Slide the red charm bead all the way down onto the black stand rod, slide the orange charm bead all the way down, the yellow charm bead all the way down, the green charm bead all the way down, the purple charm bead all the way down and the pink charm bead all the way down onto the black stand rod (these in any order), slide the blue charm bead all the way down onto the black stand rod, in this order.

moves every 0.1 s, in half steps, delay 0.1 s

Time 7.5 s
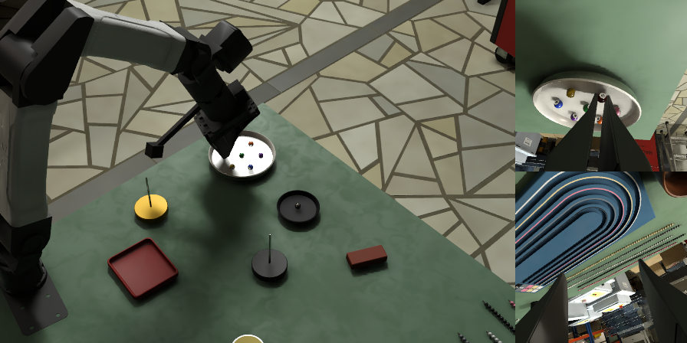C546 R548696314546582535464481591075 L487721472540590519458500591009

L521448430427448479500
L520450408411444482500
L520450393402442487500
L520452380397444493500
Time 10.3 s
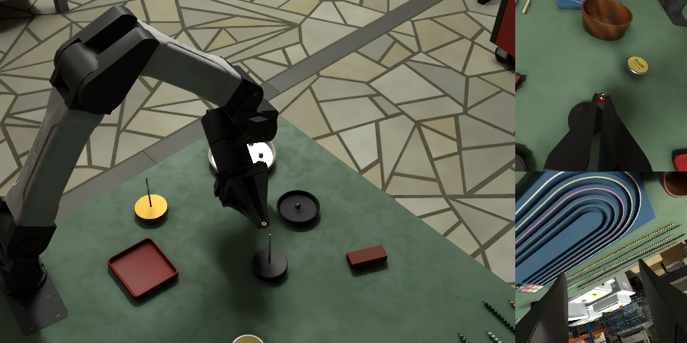C546 R548696314546582535464481591075 L504704411532546417407499464009

L517506495
hold
hold
hold
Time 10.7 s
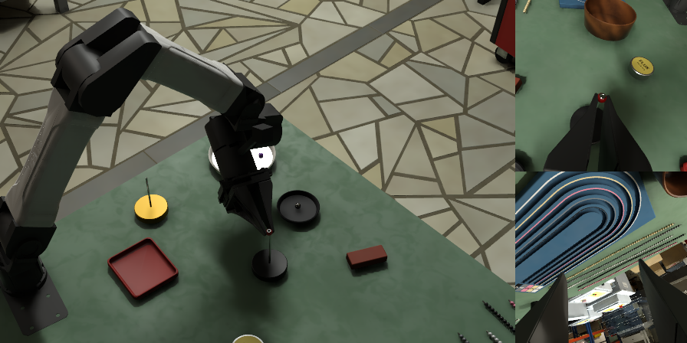C546 R548696314546582535464481591075 L505705410533546418407500463009

hold
L506498499
L505500497
hold
L505498497
L506502499
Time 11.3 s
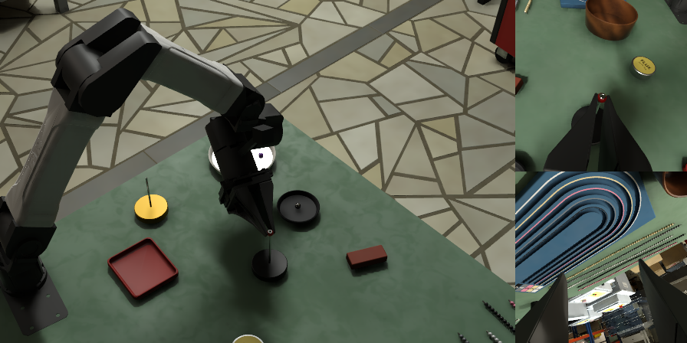C546 R548696314546582535464481591075 L505705410533546418407501463009

L507508501
hold
L504508501
hold
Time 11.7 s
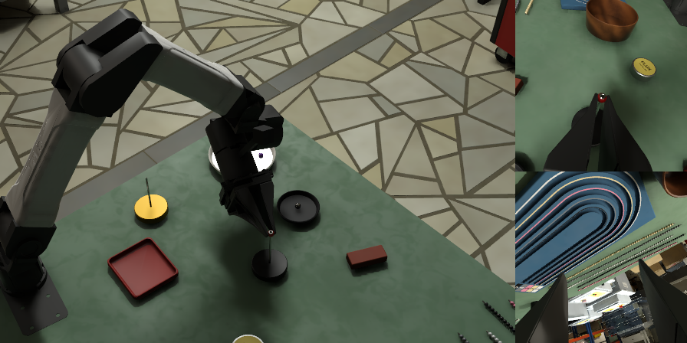C546 R548696314546582535464481591075 L506705410534545417407500462009

hold
L499508504
L495506509
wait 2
L496506502
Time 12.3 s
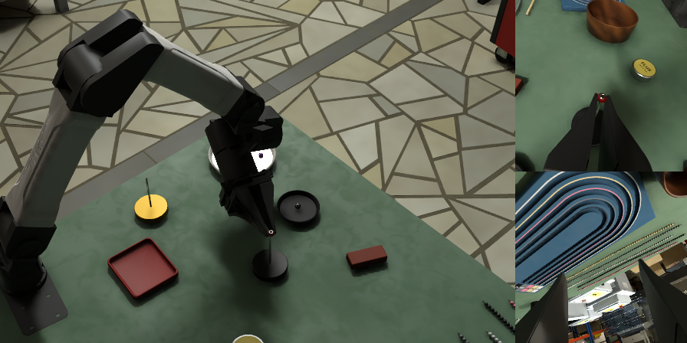C546 R548696314546582535464481591075 L506706411535544417408501461009

hold
hold
L500508497
L501510496
L502512494
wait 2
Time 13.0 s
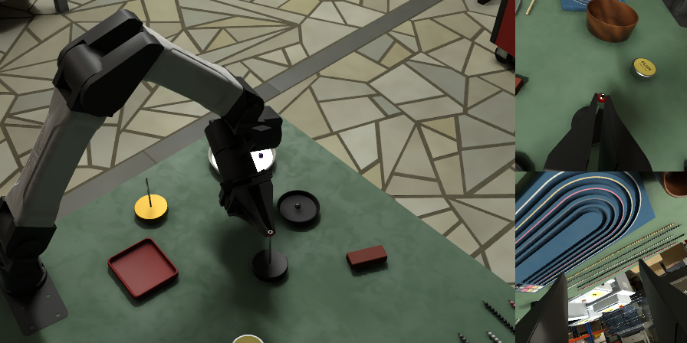C546 R548696314546582535464481591075 L505706410534544417407501462009

L502508501
L502506501
hold
L502508501503500503508
L503522505514498509500
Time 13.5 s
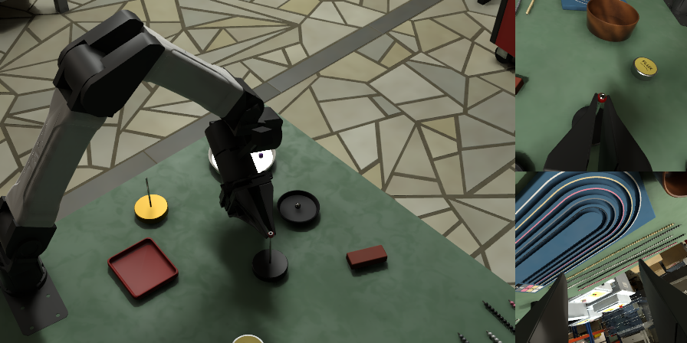C546 R548696314546582535464481591075 L506706410535544417407501462009

L504536511526498516500
L504550514538496520508
L505558517546498522500
L503562518551496523500
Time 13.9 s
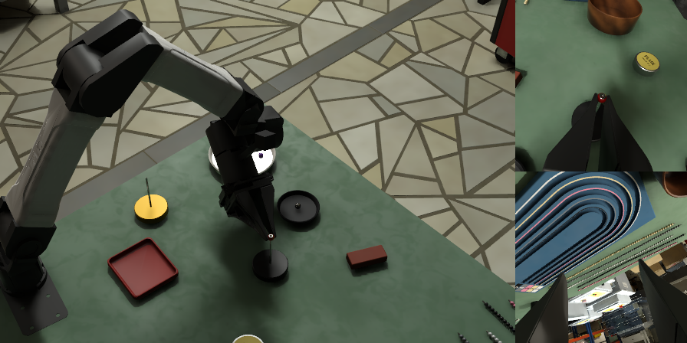C546 R548696314546582535464481591075 L506709410533550420408500462009

L505562517552496522500
L504554511549498519500
L505548507543498514500
L502542504531498512500
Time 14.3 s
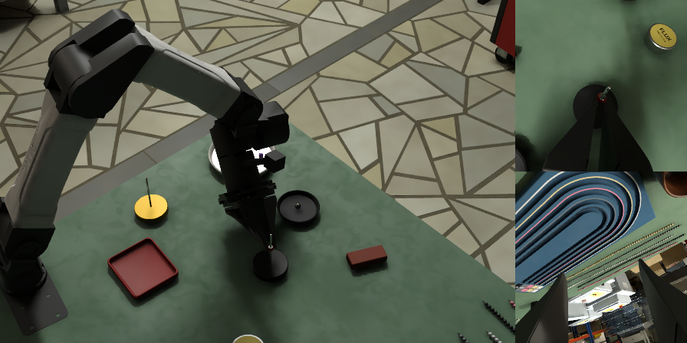C546 R548696314546582535464481591075 L506715411527568432408499462009

L497536503521498509500
L496528505
hold
hold
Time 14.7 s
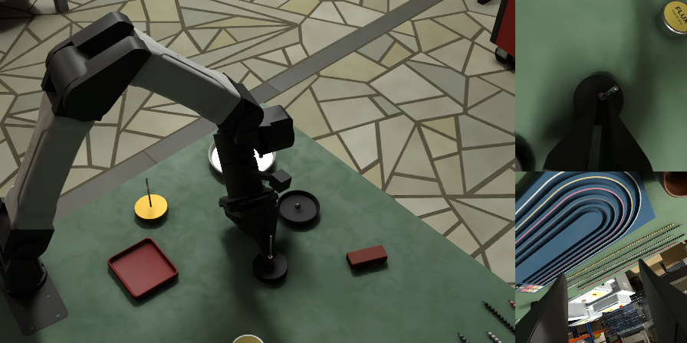C546 R548696314546582535464481591075 L506720410524577440408499462009

L499508504
L499506504505500504510
hold
hold
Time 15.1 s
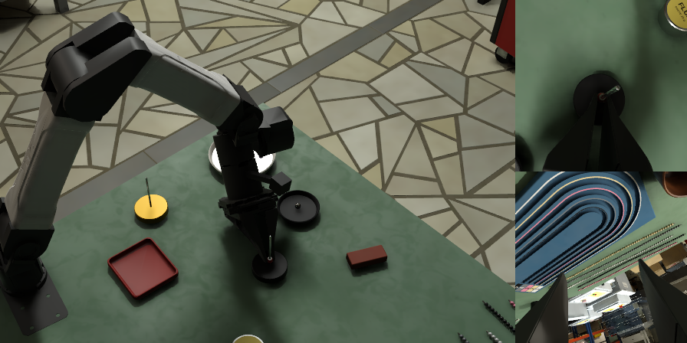C546 R548696314546582535464481591075 L506721411524577441408499462016

hold
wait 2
L493490518504494498500
L487478538508488494500
L484464567528492484500
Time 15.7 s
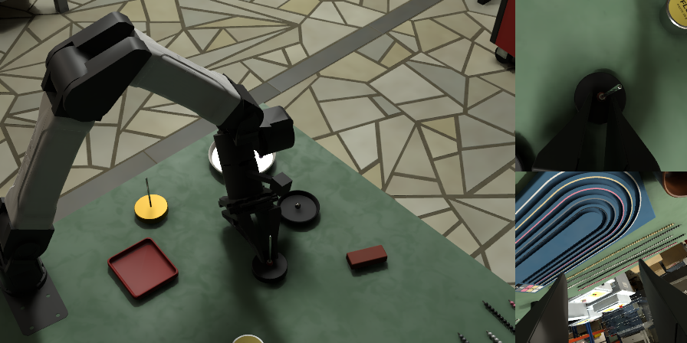C546 R548696314546582535464481591075 L506721411524578442408499461019

L485462594550498476500
L488470606573512474500
L488482616587522478500
L489490625597528486500
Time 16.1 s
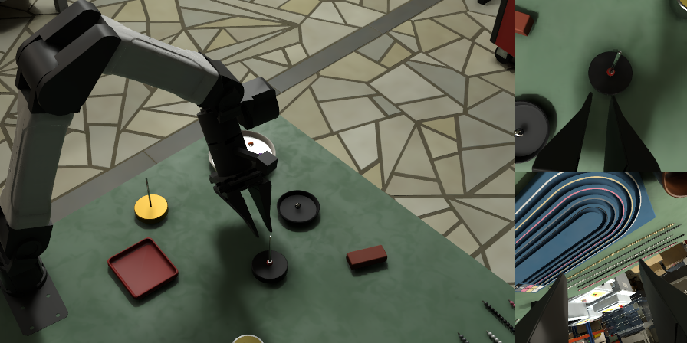C546 R548696314546582535464481591075 L504714422534583456410514458019

L488492635602530492500
L485494648604530502500
L481496657603528509500
L479498666602528521500
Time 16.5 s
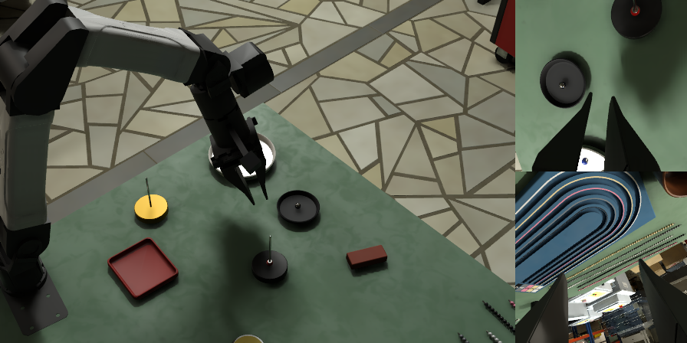C546 R548696314546582535464481591075 L502711438537592489408534479019

L476498669600526530500
L478498663593526537500
L480506651586524544500
L485516635570520544500
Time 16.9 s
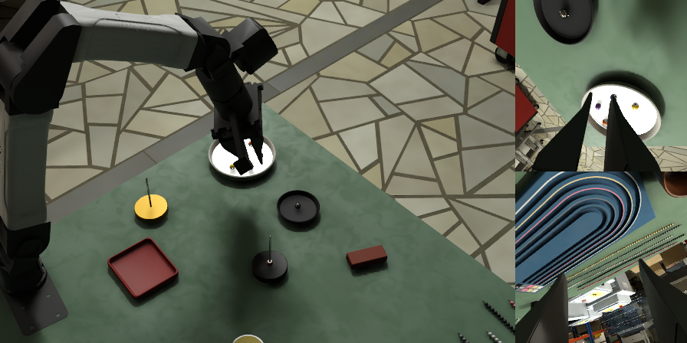C546 R548696314546582535464481591075 L500711459529592527404529505019

L489524618554514541500
L492528589536508532500
L495524560521504522500
L494516536
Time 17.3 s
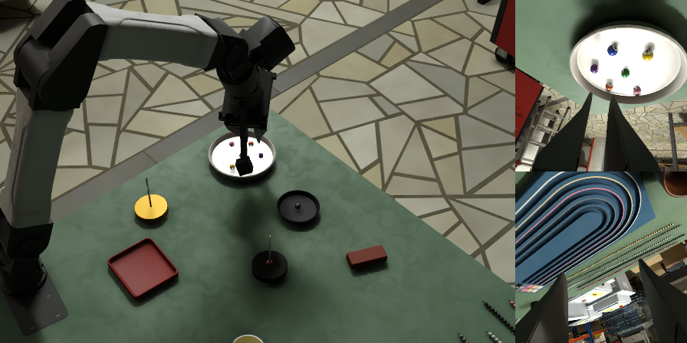C546 R548696314546582535464481591075 L499715475515586549402508518019

L496510520
L497504510505500504500
L499502507
hold
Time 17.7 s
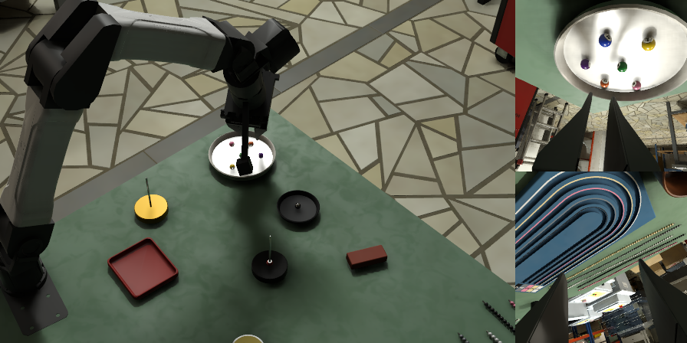C546 R548696314546582535464481591075 L499717479511584552402502518019

hold
L498512509
L498522512
L497530513
L499532514
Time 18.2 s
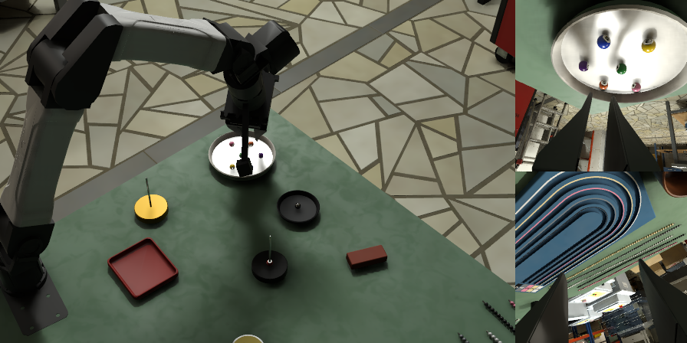C546 R548696314546582535464481591075 L498718480511584553402501518019

L500526513
L503518513
hold
L504506508
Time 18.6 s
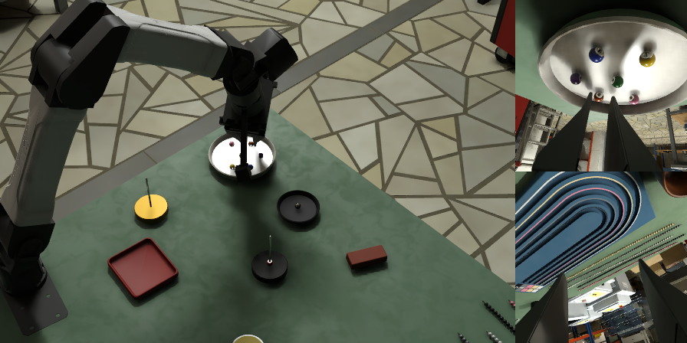C546 R548696314546582535464481591075 L498722481510584553402501518019

hold
hold
L500504503502500501481
hold
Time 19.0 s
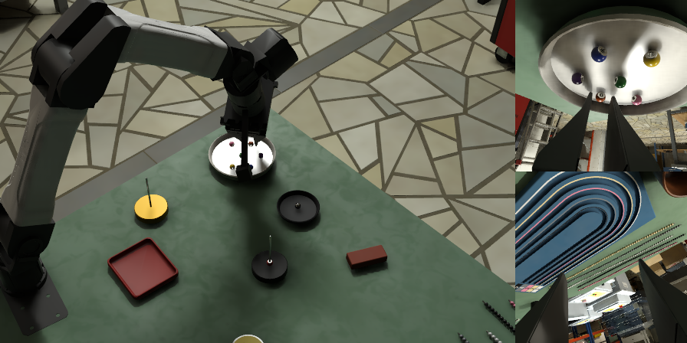C546 R548696314546582535464481591075 L498722481511584553402501518018

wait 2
L500502503
L500500503501500498500
L501484496495500493500
L500466484487500487500
L503450456466500475500
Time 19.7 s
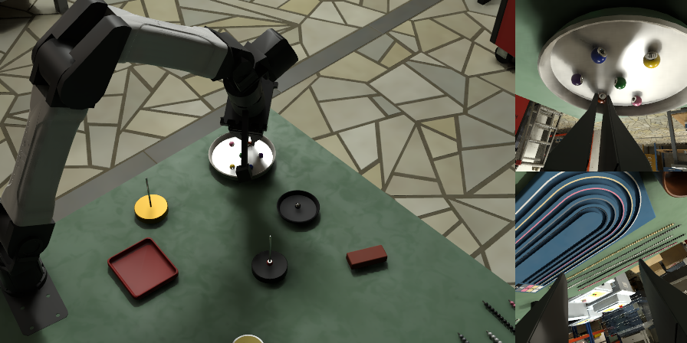C546 R548696314546582535464481591075 L498722481511584553402501518009

L505444421444500467500
L510446390425502465500
L513450364413502465500
L514450349406504470500
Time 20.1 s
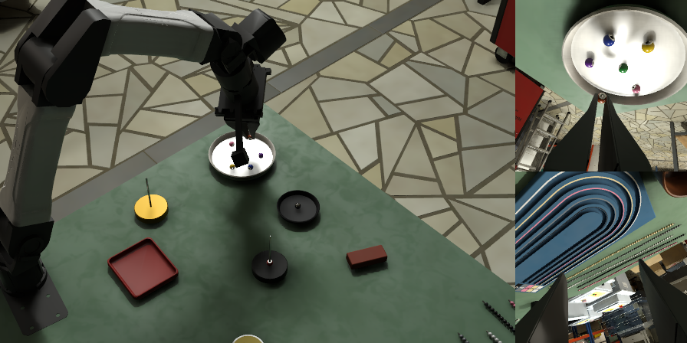C546 R548696314546582535464481591075 L499714476522589540403517516009

L514446341402502474500
L513444335398502479500
L513444332396500485500
L511444334393498493500
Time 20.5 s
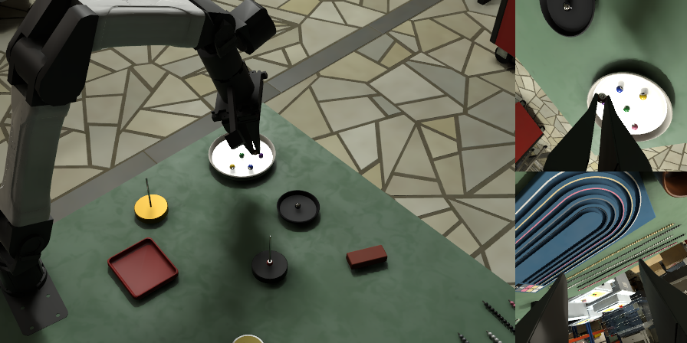C546 R548696314546582535464481591075 L501708458535594503407535508009

L512448342392496500500
L509448353393494505500
L506448366393490514500
L506454376395488521500
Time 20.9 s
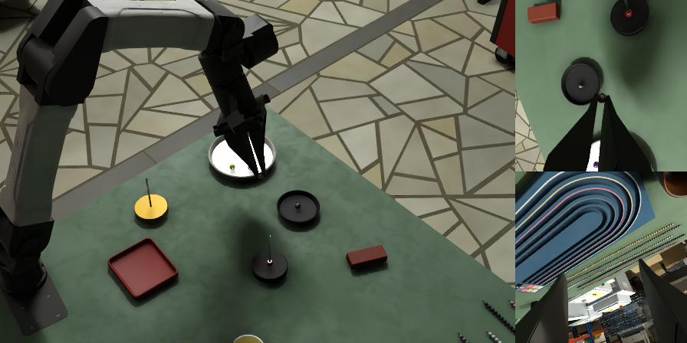C546 R548696314546582535464481591075 L503703438538584462408537492009

L508464385402488526500
L511480395415492529500
L512496406432496530500
L513504430451500525500
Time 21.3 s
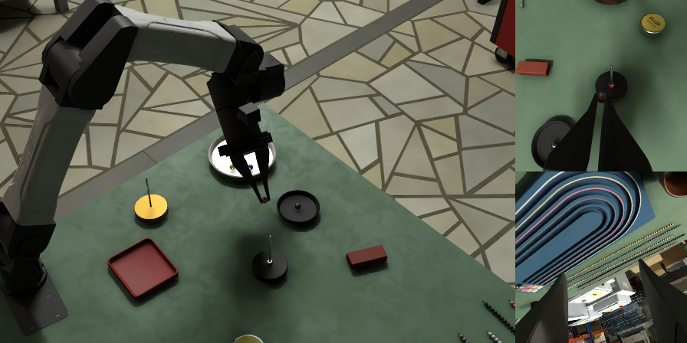C546 R548696314546582535464481591075 L504701419530561427405517475009

L511506452468500518500
L507502472480500512500
hold
hold
